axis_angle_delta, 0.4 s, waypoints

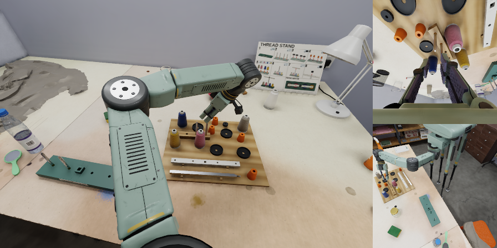R 764 -182 898, 32 35 -88, -74 67 0, 26. Base. Camera 238 -12 1345, 73 -11 -67, -15 -99 0

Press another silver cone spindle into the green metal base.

position: 0.0 0.1 -3.2
base: 0.0 0.0 0.0
